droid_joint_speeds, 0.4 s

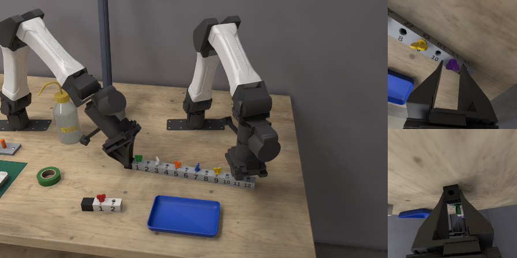R joints 58 21 109 14 80 -14, 279 92 20, 15 59 -79, -97 25 0, 25. L joints -19 21 97 61 90 -9, 358 409 43, 1 0 -100, -17 99 0, 32. Camera 1117 256 710, -82 3 -57, 3 100 1

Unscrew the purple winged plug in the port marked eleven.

[0.00, 0.00, 0.00, 0.00, 0.00, 0.00, 0.81, 0.25, -0.19, 0.25, -0.05, 0.00, -2.00, 0.57]
